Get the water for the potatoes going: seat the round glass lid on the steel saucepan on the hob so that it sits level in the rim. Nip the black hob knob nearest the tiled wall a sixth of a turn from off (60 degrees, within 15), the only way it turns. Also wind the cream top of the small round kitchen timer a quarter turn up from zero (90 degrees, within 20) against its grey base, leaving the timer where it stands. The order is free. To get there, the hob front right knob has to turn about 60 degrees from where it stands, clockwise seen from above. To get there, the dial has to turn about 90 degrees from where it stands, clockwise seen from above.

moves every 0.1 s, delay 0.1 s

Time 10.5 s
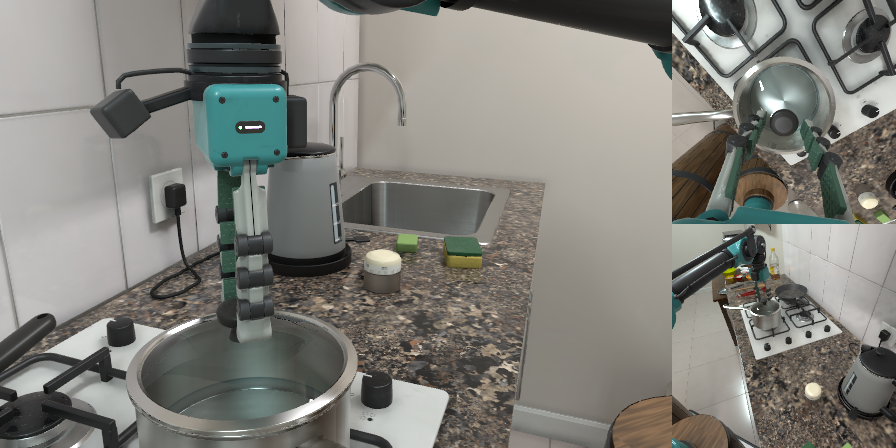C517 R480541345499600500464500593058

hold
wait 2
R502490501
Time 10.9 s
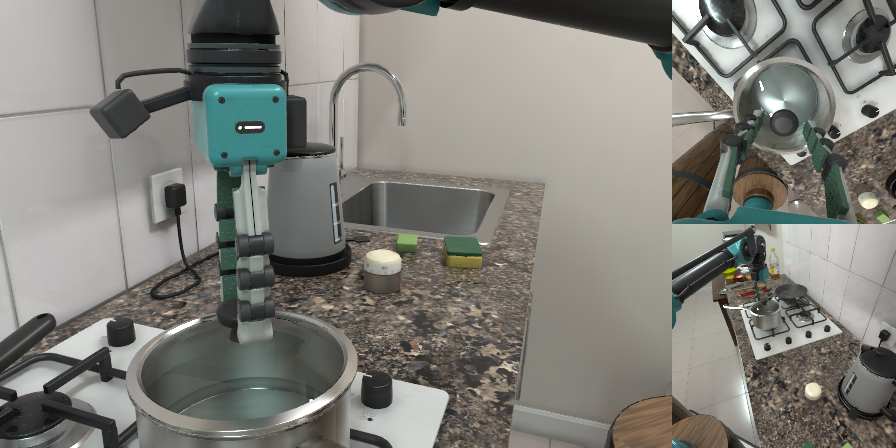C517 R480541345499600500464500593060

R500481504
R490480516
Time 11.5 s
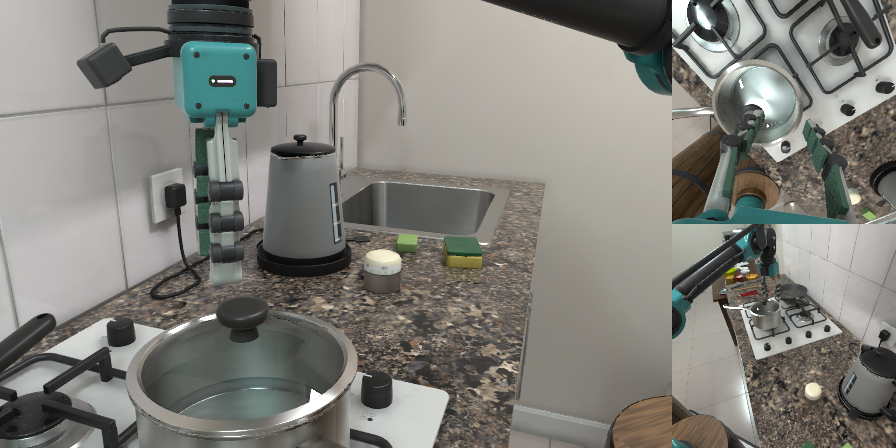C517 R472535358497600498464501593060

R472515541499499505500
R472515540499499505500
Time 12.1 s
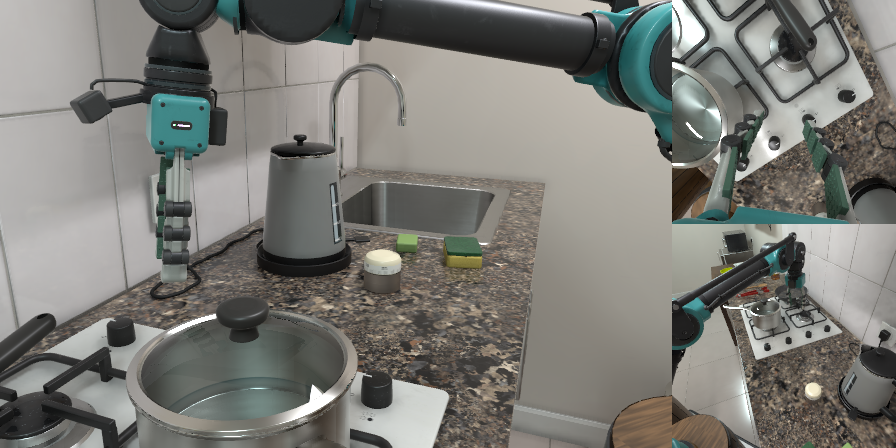C517 R454546384489599495462500593060

R473519539499500504500
R474520538499500504500
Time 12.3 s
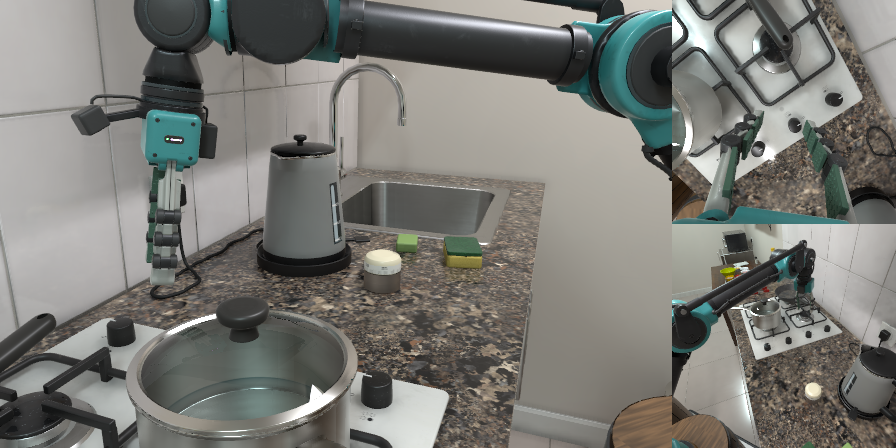C517 R446552395485599493462501592060

R473521537499500504500
R474521536499500505500
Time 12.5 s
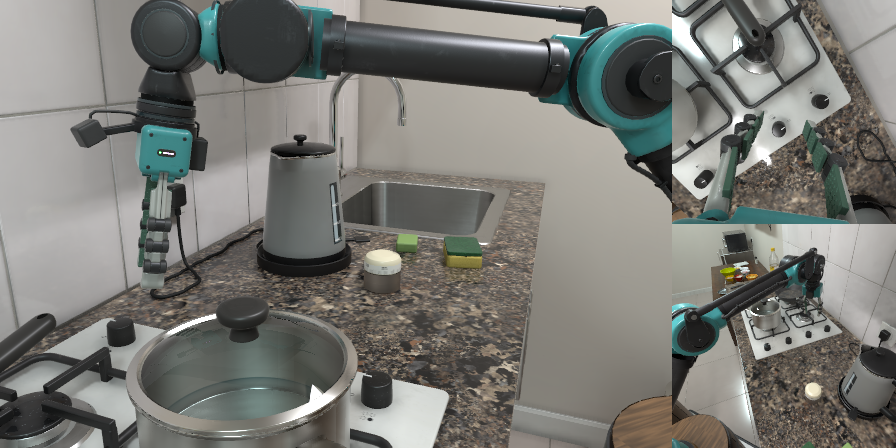C517 R442555401483598492462501592060

R475522534499499504500
R480521527499499503500
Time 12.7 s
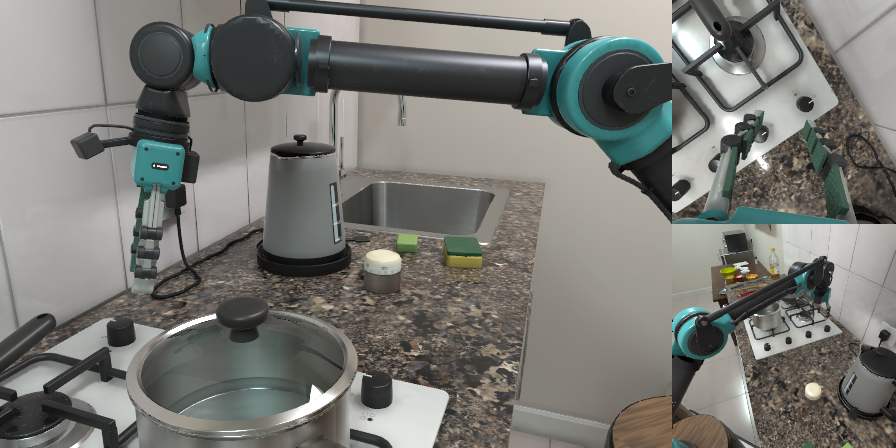C517 R436560409480598491461500592060

R484520520499500503500
R490516510
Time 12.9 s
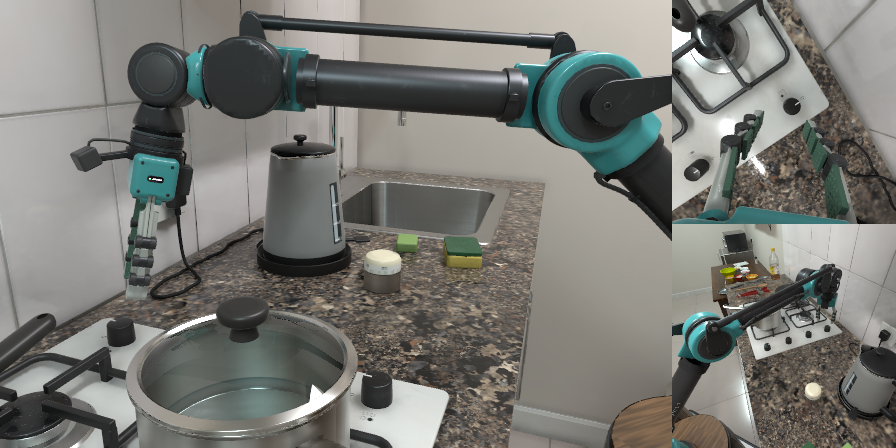C517 R432565414478597490461501592060

R495511504500500502500
R498505500
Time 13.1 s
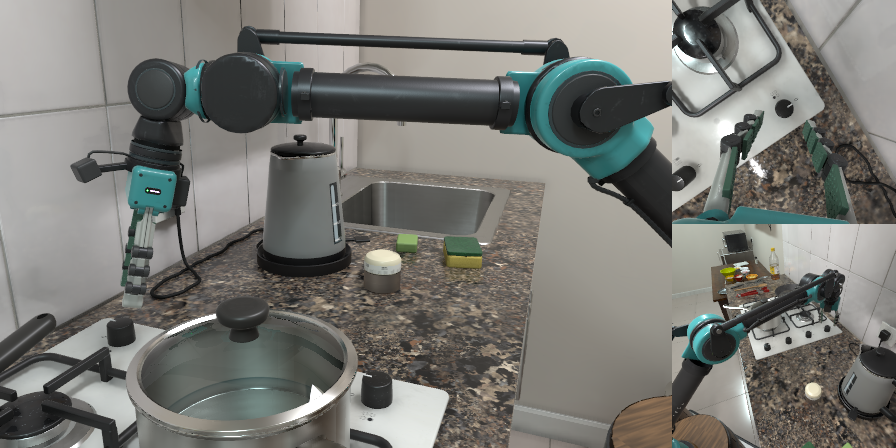C517 R430569417477597490461500592060

hold
hold
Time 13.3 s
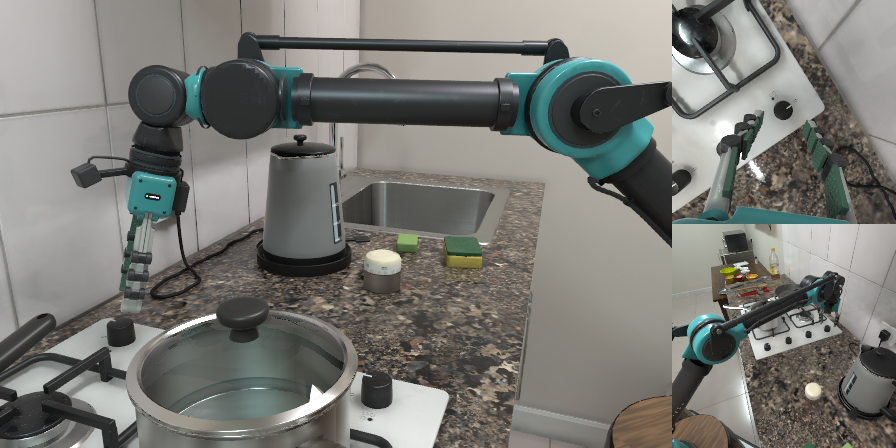C517 R430570417476597490461500592060

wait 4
R501497498
hold
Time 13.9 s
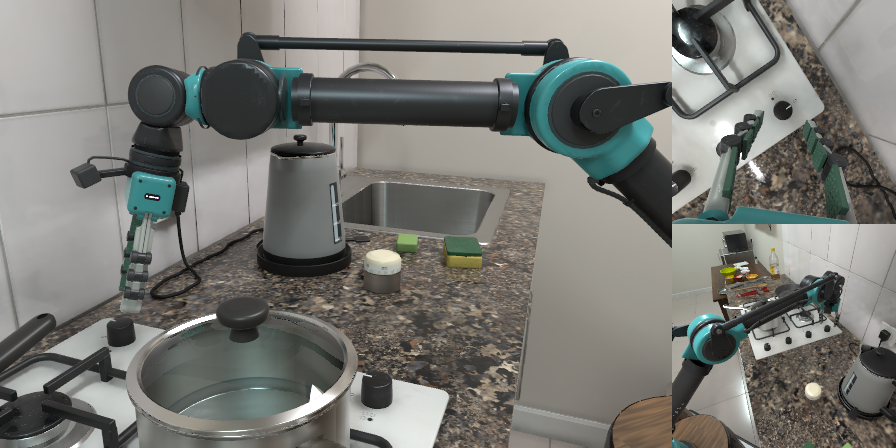C517 R430570417476597490461500592060

hold
hold
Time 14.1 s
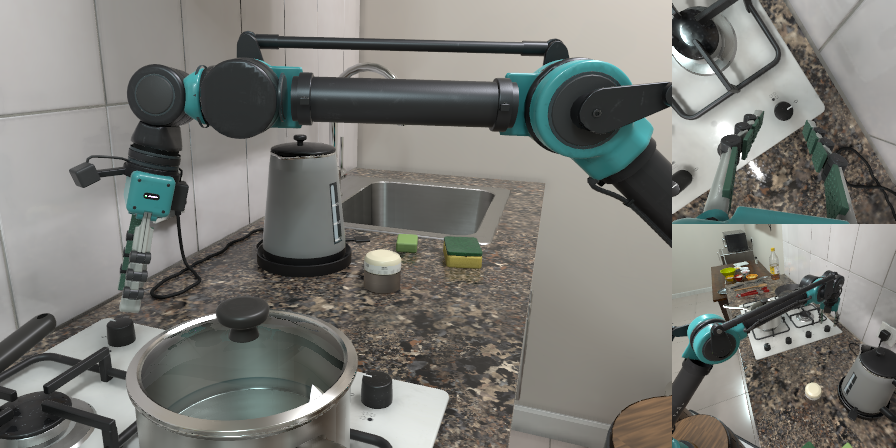C517 R430570416476597490461500592060

R499508498
R497517496
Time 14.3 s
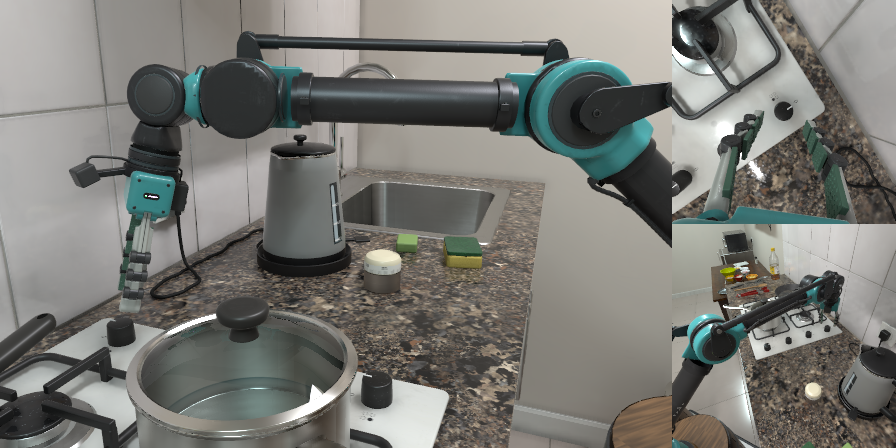C517 R429570416476597490461500592060

R495520495
R496519496
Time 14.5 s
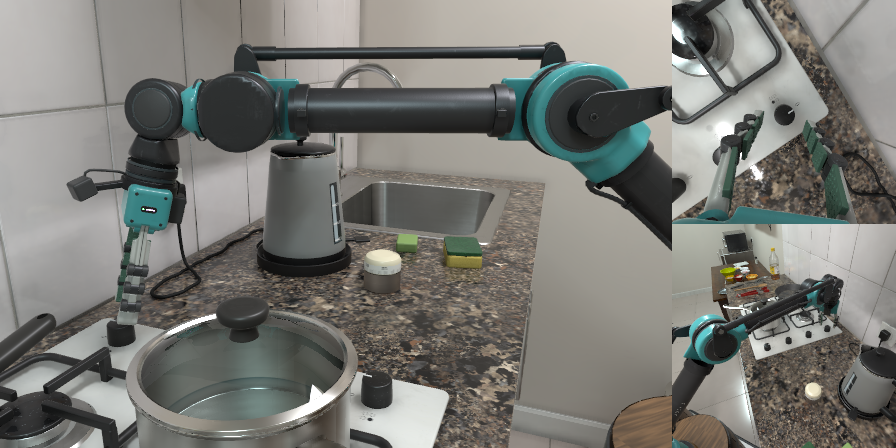C517 R428575415476597490461500592060

R497515497
R498510498
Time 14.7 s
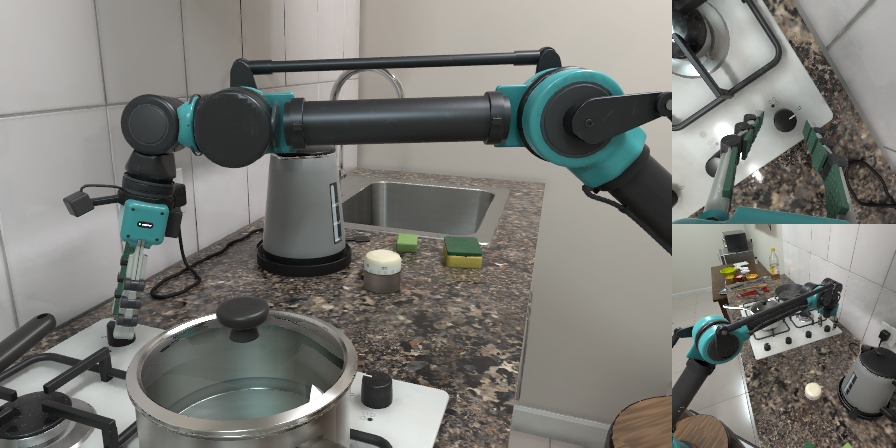C517 R427579415476597490461500592060

hold
R501500500
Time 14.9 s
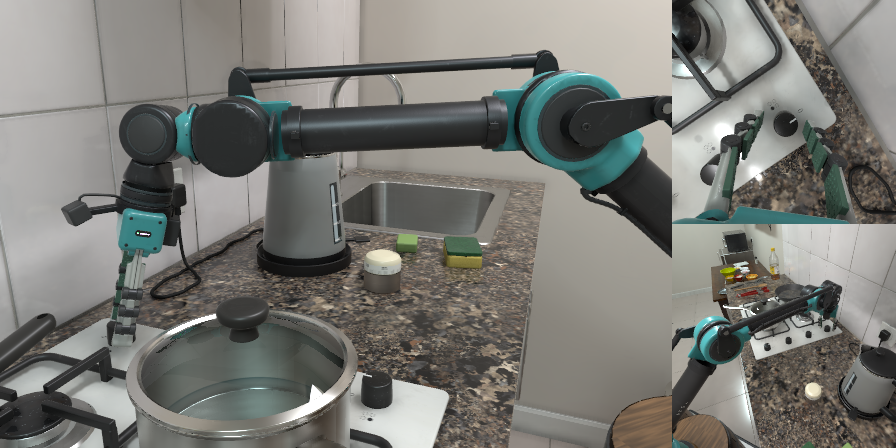C517 R427581414476597490461500592060

R501498500500500500460
R501498500500500500460
R501498500500500500460
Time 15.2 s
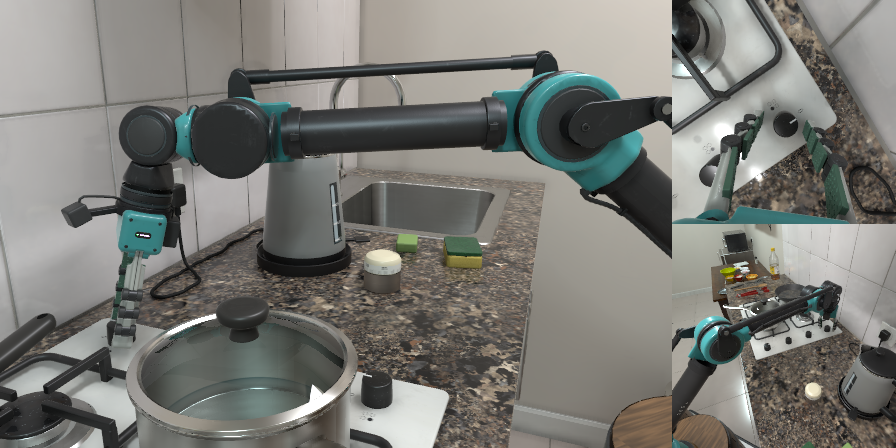C517 R427581414476597490461500592060

hold
R501498500500500500460
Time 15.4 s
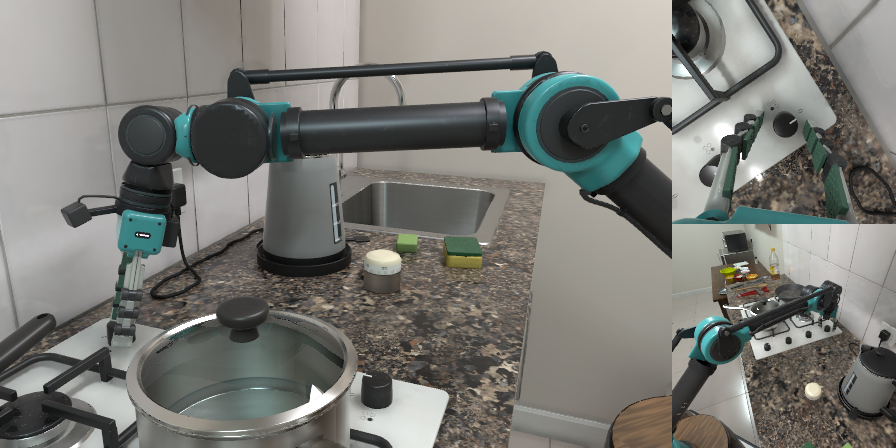C517 R426581414476597490461500592058

R501498500500500500460
R502498499500500500464
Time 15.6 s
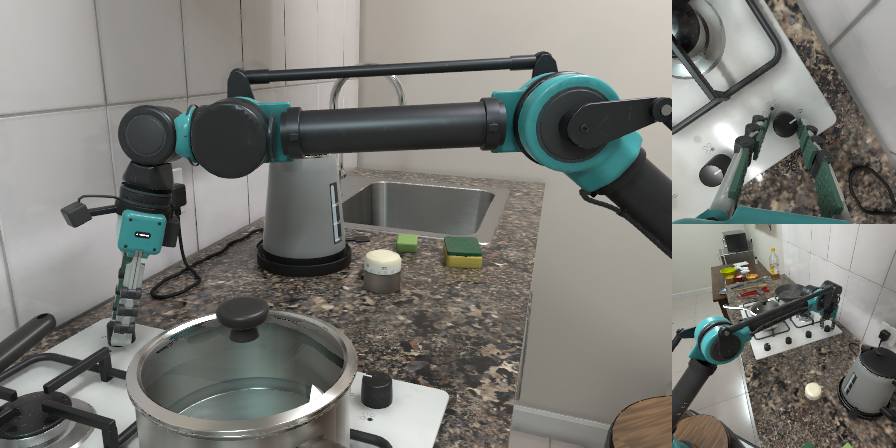C517 R426581415476597490461500592036

hold
R502498498500501500500
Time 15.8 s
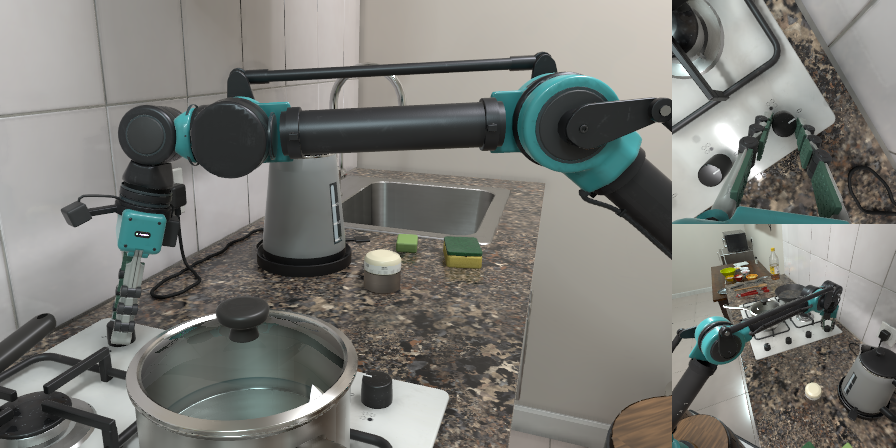C517 R426581415476597490461500592034

R502498498500508500500
R502498498500516500500
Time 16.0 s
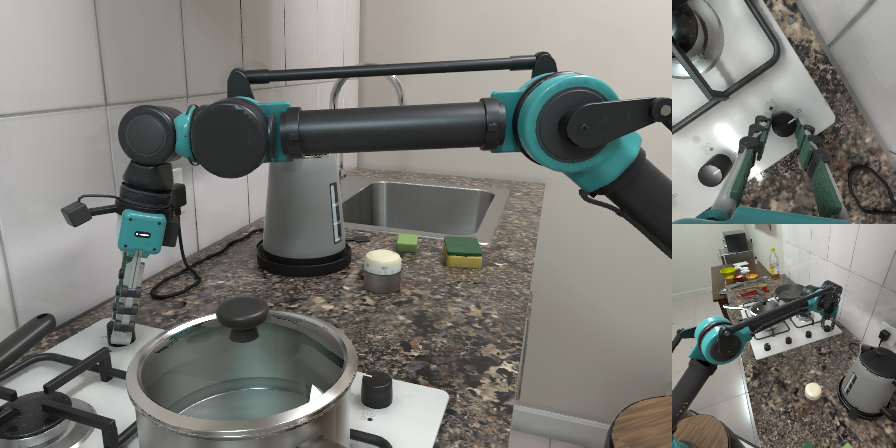C517 R426581415476597490462500592034

R502498498500519500500
R502498498500520500500
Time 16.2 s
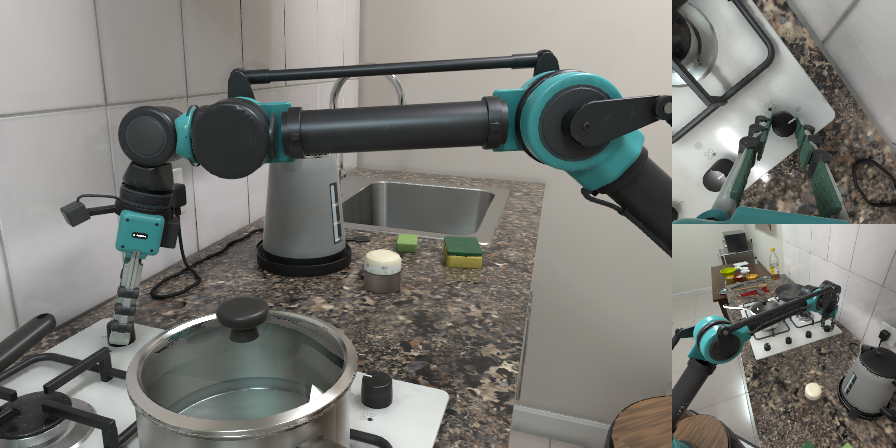C517 R426581415475597493472500596034

R502498498500520500500
R502498498500520500500
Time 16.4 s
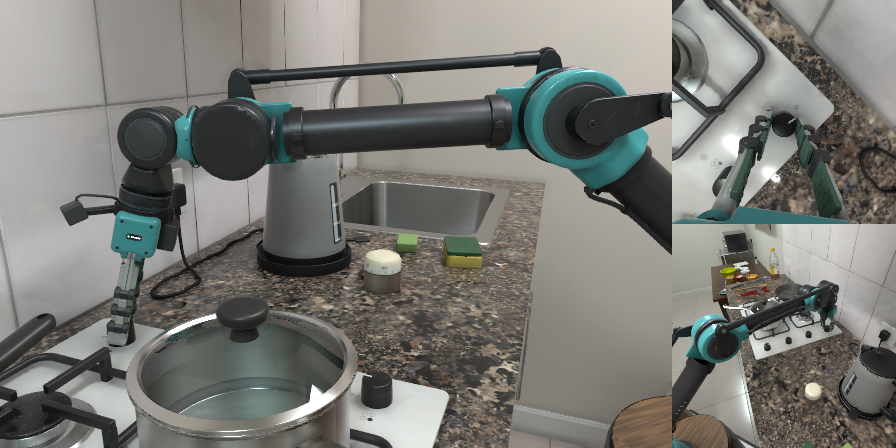C517 R426581414475597497486500599034

R502498498500520500500
R502498498500521500500
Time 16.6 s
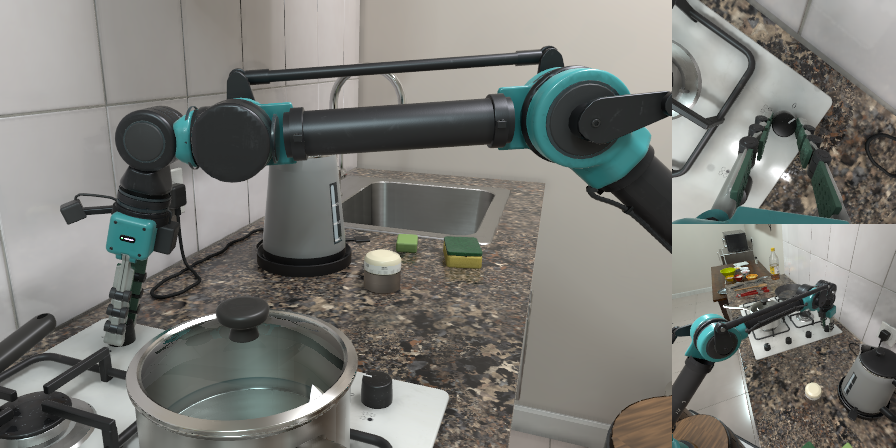C517 R426581414474597501501500600034

R501498498500521500500
R501498498500520500500
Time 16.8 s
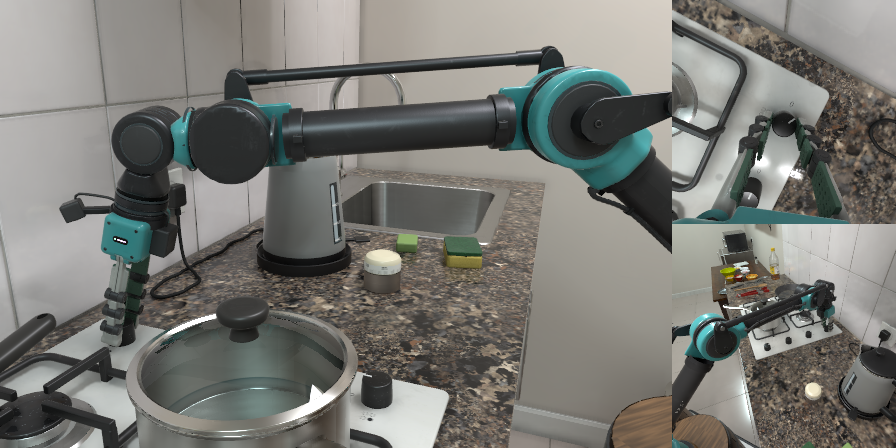C517 R426581414475597504516500599034

R501498498500520500500
R501498499500520500500
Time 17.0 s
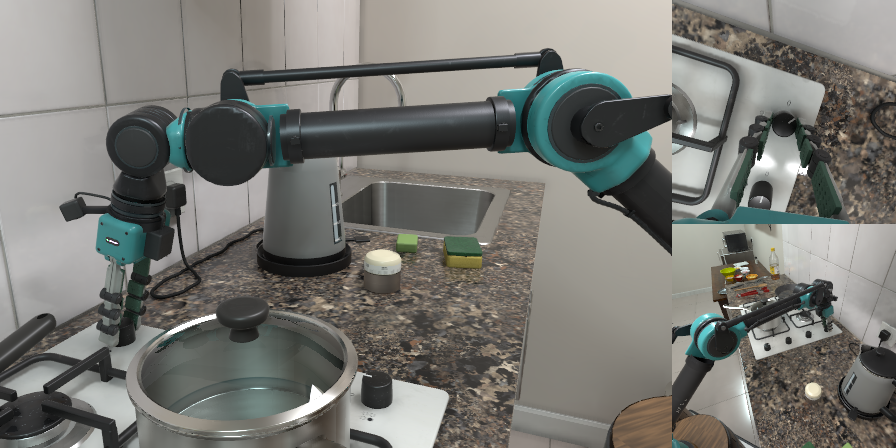C517 R426581414476597508531500595034

R501498499500520500500
R501498499500519500526
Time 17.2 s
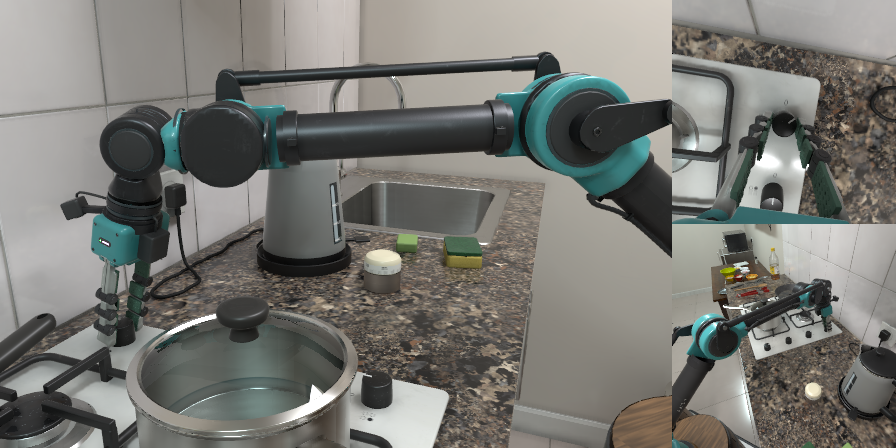C517 R426581414477597512544500590034

R502498499500512500500
hold
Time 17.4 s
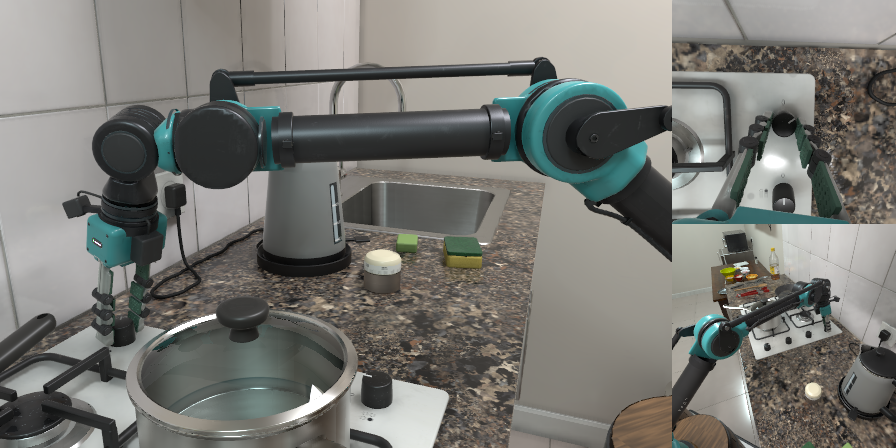C517 R426581414479597515557500582034

R502498499500501500500
hold
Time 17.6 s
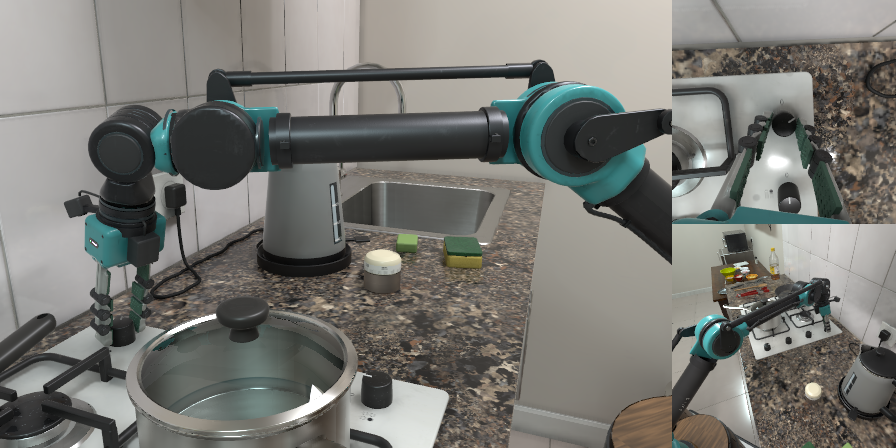C517 R426581414480597516560500580040

hold
hold
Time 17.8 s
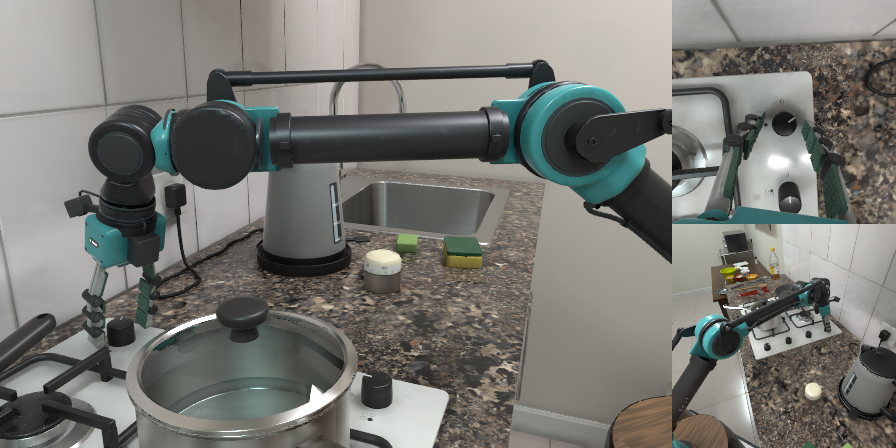C517 R426581414480597516560500580060

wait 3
R501498501
hold
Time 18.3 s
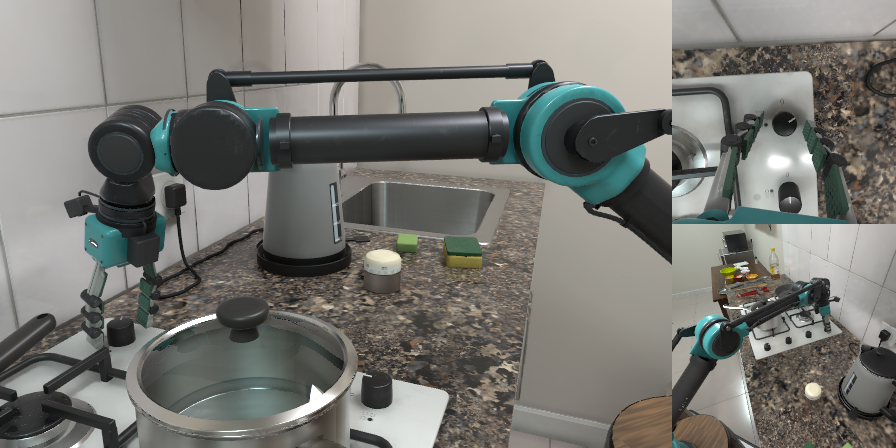C517 R426581414480597516560500580060

hold
hold
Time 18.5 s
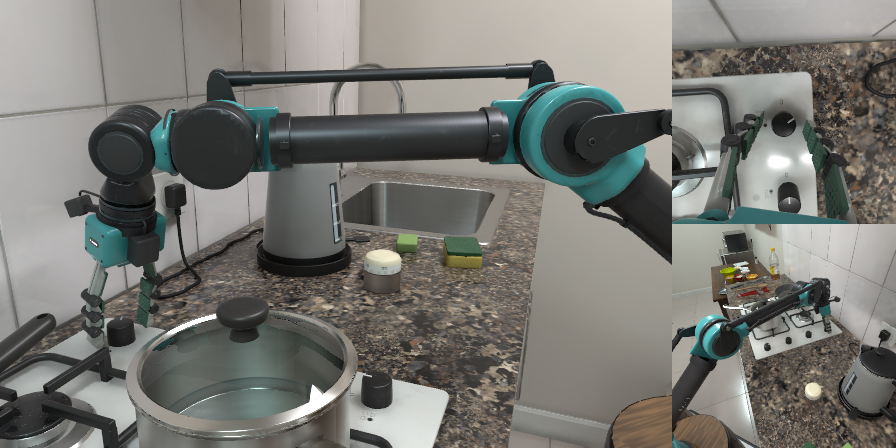C517 R426581414480597516560500580060

R504488498
R508476498500499500525
R518467503499496500500
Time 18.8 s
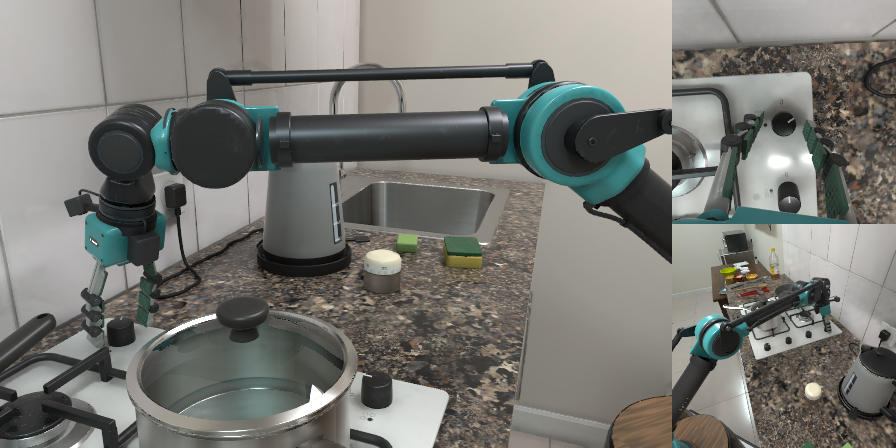C517 R427580414480597516560500580060

R528463511499492499500
R536464518499490498500
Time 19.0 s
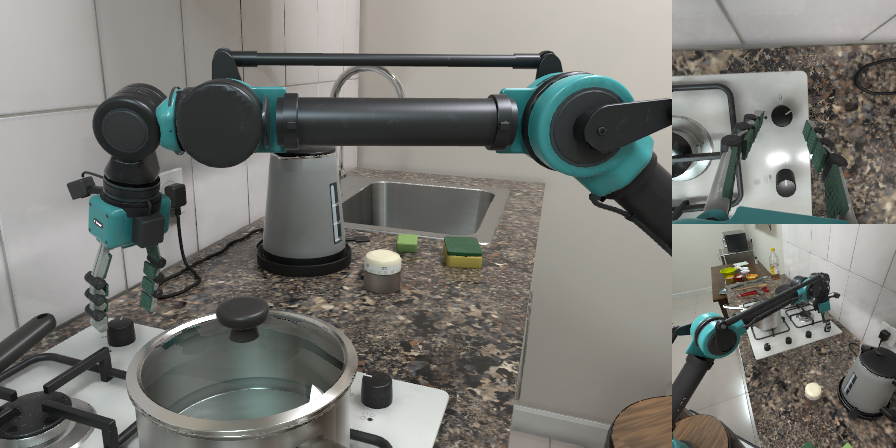C517 R430574414480597515558500581060

R539467522498488497500
R541470524498488497500
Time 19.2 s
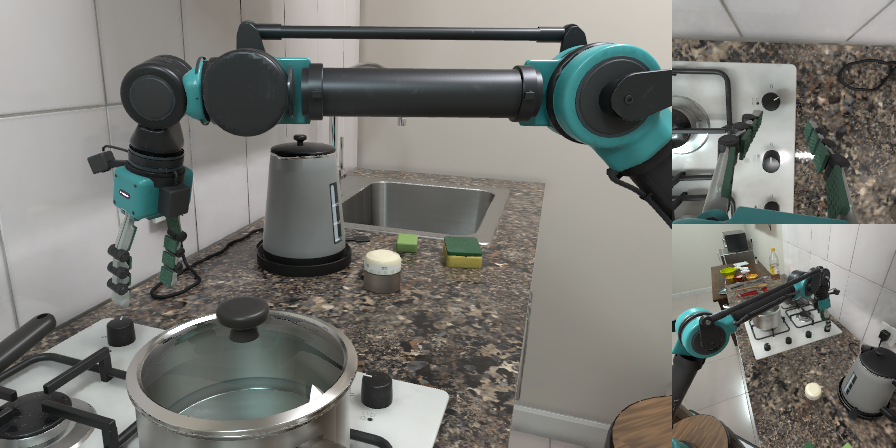C517 R437566417480597513552500585069

R541472525499488497500
R541473525499488497500
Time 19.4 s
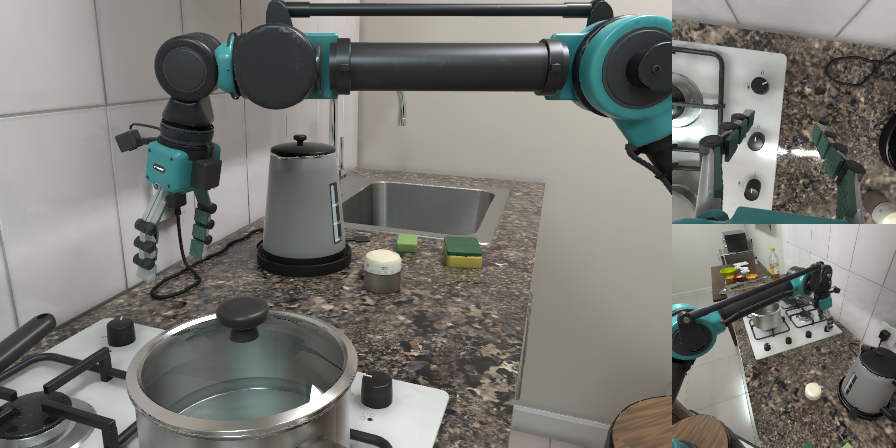C517 R446560422481598509544500590085

R541473526499488497500
R542472525499488497500
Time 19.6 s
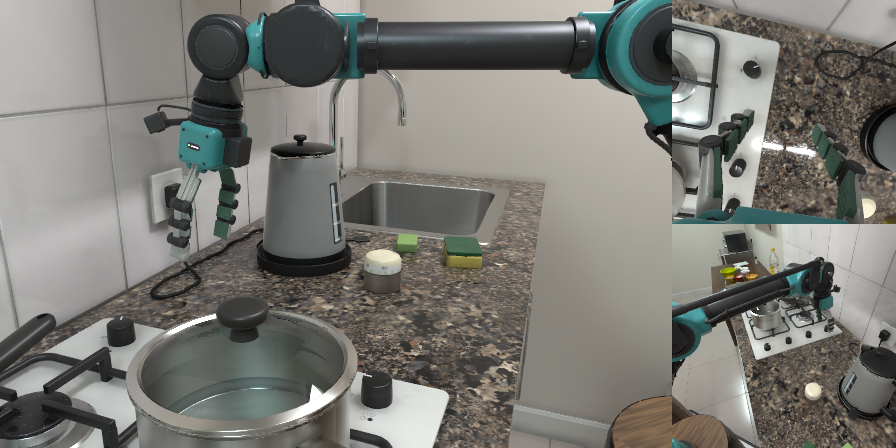C517 R454554428482598507535500594085

R542472525500488497500
R542473525500488497500
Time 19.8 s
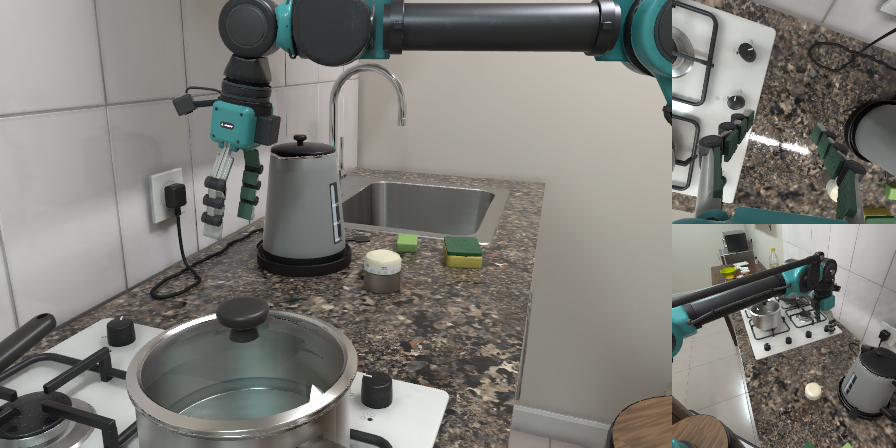C517 R463549433483599504527500596085

R542474526500488496500
R542476527500488496500
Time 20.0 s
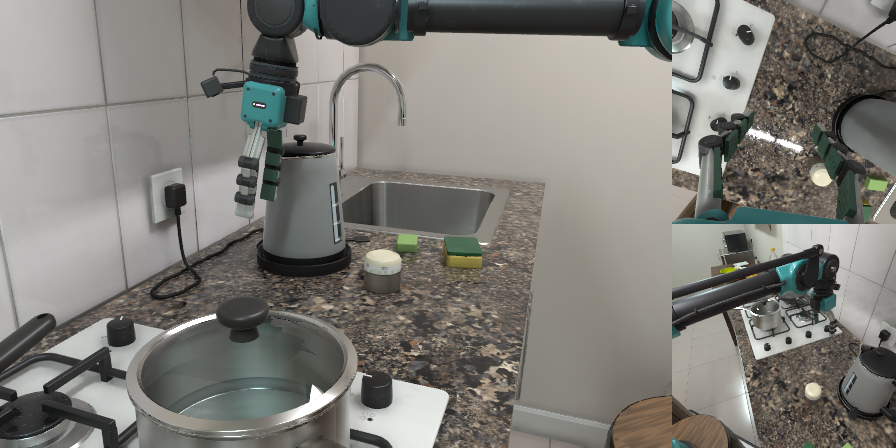C517 R472543438485599503518500598085

R543479527500488497500
R545484527500488497500
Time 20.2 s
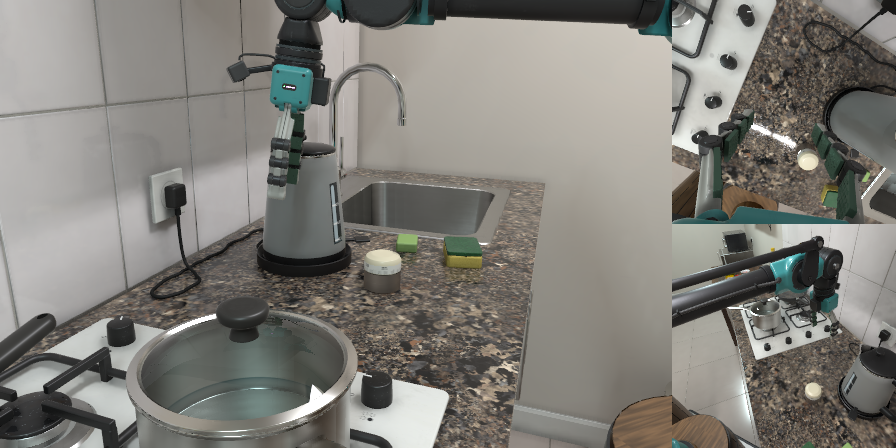C517 R483537445488599501506500600085

R546490528501488497500
R546497529501488496500
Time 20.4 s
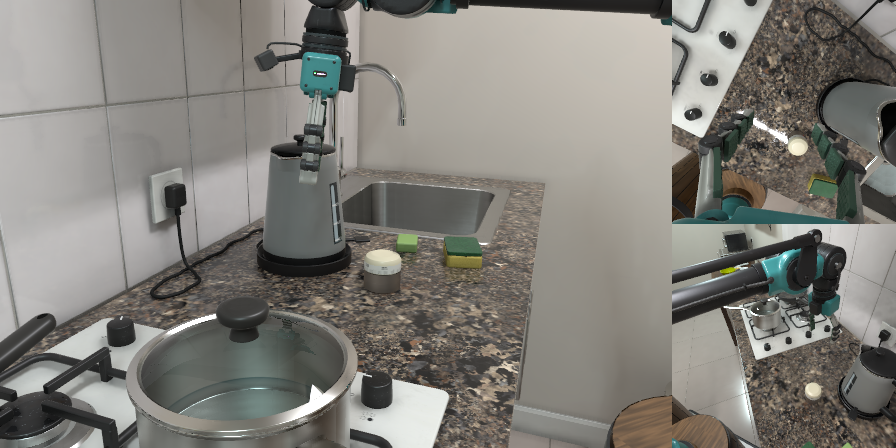C517 R491535449489599500500500600085

R546506528501488496500
R541518525501488496500
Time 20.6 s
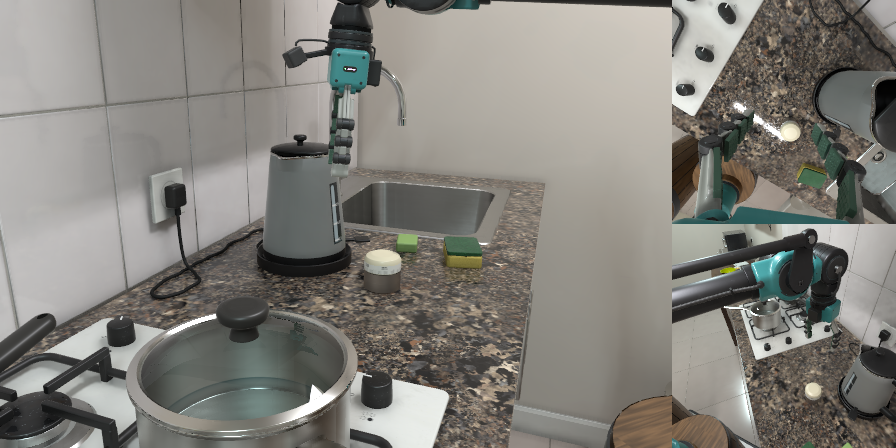C517 R501534455491600499490500600085

R536530521501488496500
R526540516501488497500
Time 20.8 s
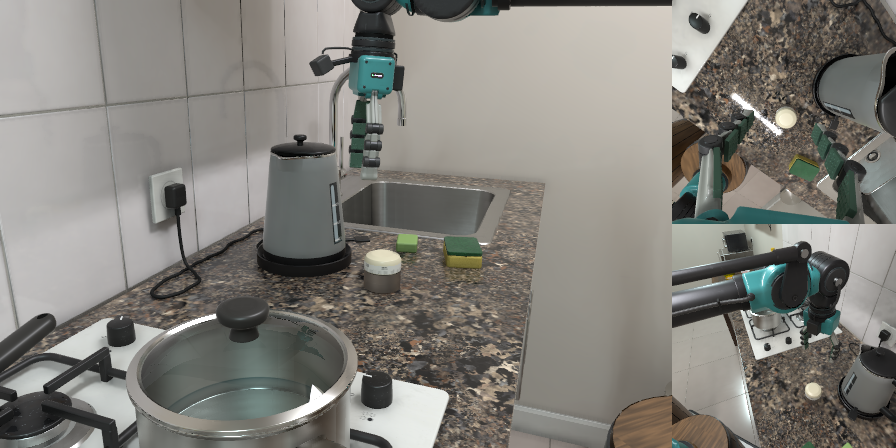C517 R510538460494600499481500598085

R516545510501488497500
R508542504502490497500
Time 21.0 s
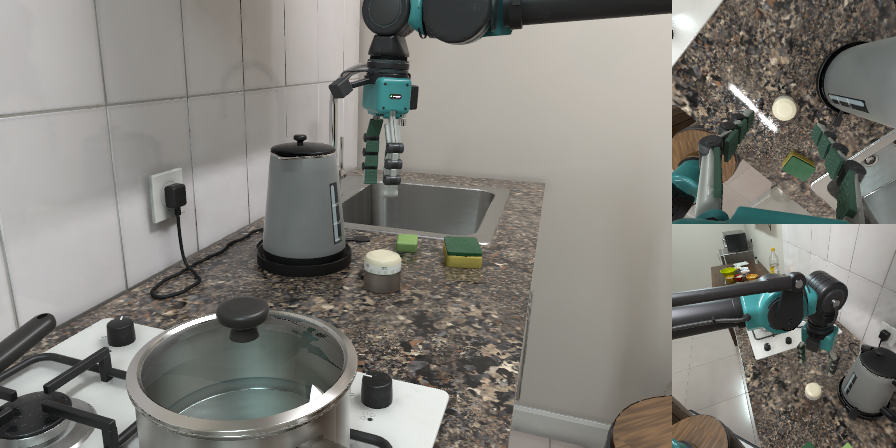C517 R516546464496600498472500596085

R504535502502492497500
R502525501501494498500
